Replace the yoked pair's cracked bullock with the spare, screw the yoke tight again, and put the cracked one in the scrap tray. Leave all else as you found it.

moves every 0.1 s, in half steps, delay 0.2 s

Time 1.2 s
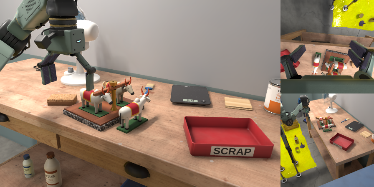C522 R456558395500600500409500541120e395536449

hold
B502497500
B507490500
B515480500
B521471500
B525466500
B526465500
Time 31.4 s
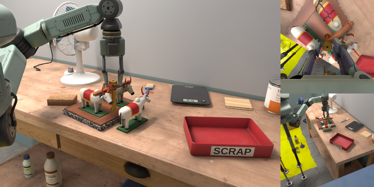C522 R478572454500600500600500498037e393544458

R500500500500606500500e501496498
R500500500500608500500e500496497
R500500500500606500500e500500500
R500500500500606500500e502502501
R500500500500608500500e502506504
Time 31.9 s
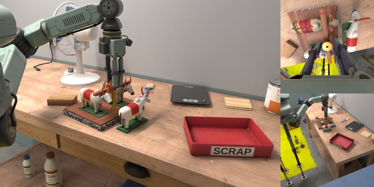C522 R478572454500600500556500417037e393543458

R500500500500606500500e498498499
R500500500500608500500e500500500
R500500500500608500500e498498499
R500500500500608500500e497496498
R500500500500608500500e500500500
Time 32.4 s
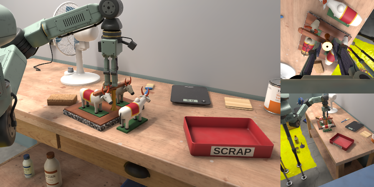C522 R478572454500600500464500407037e394544458

R500500500500608500500e502502501
R500500500500606500500e502508504
R500500500500608500500e498498499
R500500500500608500500e498498499
R500500500500604500500e500494497
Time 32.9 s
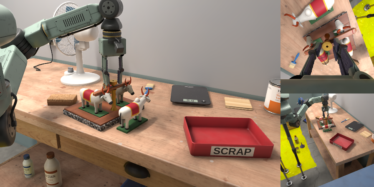C522 R478572454500600500403500477037e394544458

R500500500500590500500
R500500500500574500500e503504502
R500500500500542500500
R500500500500516500500
hold
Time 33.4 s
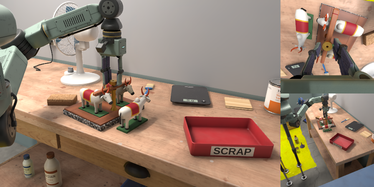C522 R478572454500600500411500546037e394544458

hold
R500500500500488500483
R500500500500472500500
R500500500500450500500
R500500500500428500500e487464481
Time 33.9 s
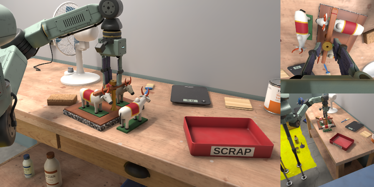C522 R478572454500600500408500539031e394543458

R500500500500408500500
R500500500500394500500e490466480
R500500500500386500492e495476486
R500500500500384500500e498492496
R500500500500386500500e503504502
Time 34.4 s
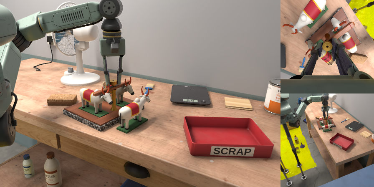C522 R478572454500600500409500458027e391535453

R500500500500384500500e501500498
R500500500500384500500e501498498
R500500500500384500500e502504504
R500500500500386500500e500498500
R501500498500386500500e501498498
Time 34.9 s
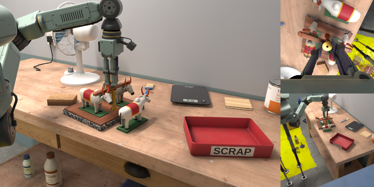C522 R478572454500600500489500401027e391535453

R501498498500382500500e502504501
R500498500500382500500e500500500
R500498500500384500500e500498500
R502498501500384500500e503502502
R502496501500384500500e501496498
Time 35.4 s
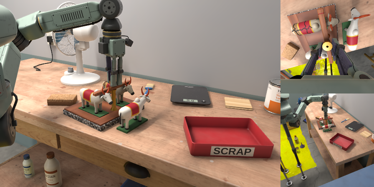C522 R478572454500600500579500439027e391535453

R502496501500386500500e501498498
R502496501500384500500e502502501
R502494501500384500500e501496498
R500496500500384500500e501496498
R500498500500388500500e497486490
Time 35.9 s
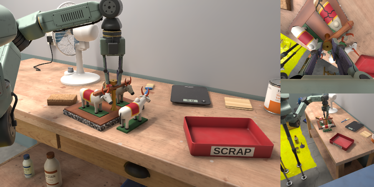C522 R478571454500600500593500537027e391535453

R500500500500404500500
R500498500500426500500e497480488
R500498500500458500500
R500500500500484500500
hold
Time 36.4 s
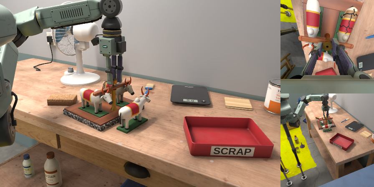C522 R478571454500600500542500591027e390531451

hold
R500488500
R502474501500502500500
R510460507500506500500e522492501
R525456516500512500500
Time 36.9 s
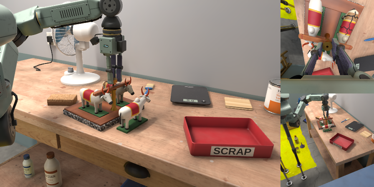C522 R478569454500600500541500591027e390530450

R552464533500524500500
R578476549500534500500
R591490559502542501500
R596498562503548500500
R597512561501554498500
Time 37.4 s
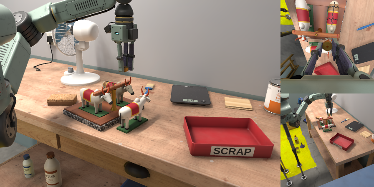C522 R492561464499600499561501579027e409530453

R592530560501556498500
R582556555503556500500
R567576544504554498500
R551596532502552497500
R535606523501550498500
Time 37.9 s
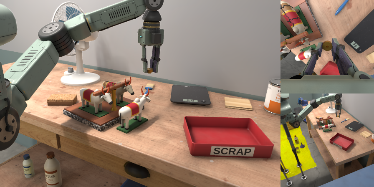C522 R514570478499600499591501542027e433540454

R521606515501542498500
R511598508501534498500
R505578504501522498500
R500562500500512500500
R498544499
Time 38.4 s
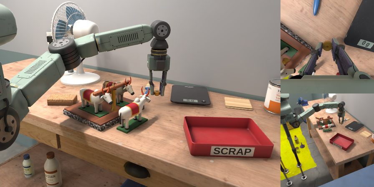C522 R520596482500600500600500509027e434553459

R500530500500502500500
R500514500
R500508500e500512503
hold
hold
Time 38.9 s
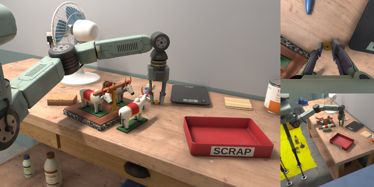C522 R520603481500600500600500506027e433556460

hold
R500502500500500500511
hold
hold
hold
hold
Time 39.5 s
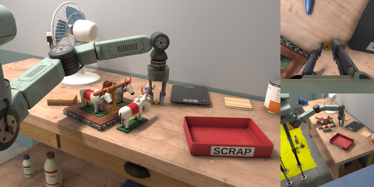C522 R520603481500600500600500506034e433557461

hold
R500494500
R500482500
R500460500500502500500
R498436499500508500500
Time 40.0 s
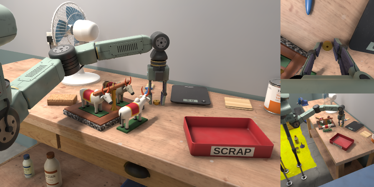C522 R520602481500600500600500506038e434556460

R494416495500516500500
R485400489500524500500
R471398482500528500500
R457404474500532500500
R442418465499536502500
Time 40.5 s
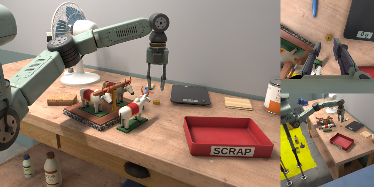C522 R517580479500600500600500491038e434546457

R427434454499540502500
R417456447499540502500
R411474442499538502500
R409486441499534502500e414506509
R412490444497530500500
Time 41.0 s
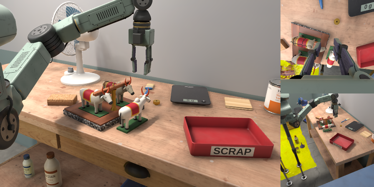C522 R498565467500600501591500458038e416539457

R424496452497524500500
R435502457497518500500e431494492
R452510467499512502500e443484486
R470516480499508502500e464492491
R486518492
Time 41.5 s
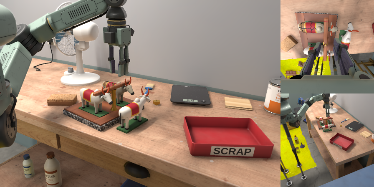C522 R480564455500600501580500441038e397539456

R497514498497502500500
hold
hold
hold
R498514499
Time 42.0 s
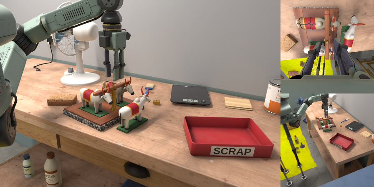C522 R478566454500600500579500439038e395540457

R498526499
R497536500
R500538500
R500532500
R500522500
R500514500
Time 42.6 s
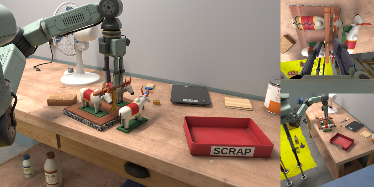C522 R478574454500600500579500439038e393544458

hold
R500504500
hold
hold
hold
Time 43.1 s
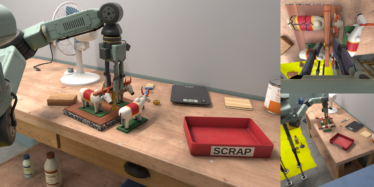C522 R478577454500600500579500439038e392545458

R500498500500502497470
hold
hold
R500498500
R500486500
R500474500
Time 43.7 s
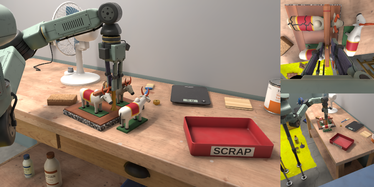C522 R478576454501600500579499438016e392545458

R500466500
R503462500
R511458491500496500500
R528458478500492500500
R553472457500488500500
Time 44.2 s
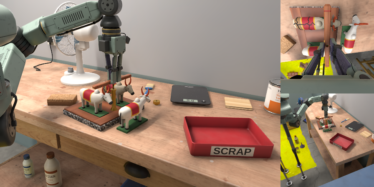C522 R478568454501600499579499439015e394540457

R575486441500484500500
R585500431500480500500
R587506428500478500500e585480488
R588514430500476500500e594506497
R587524432498474499500e592512496
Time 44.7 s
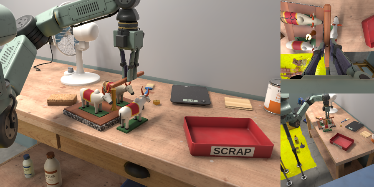C522 R497564439500600500587500452015e412532453

R582540436500474497500e582512493
R572556441501474498500e577530499
R560580452500474500500e564544507
R547596463498476499500e546542509
R529596477500482497500
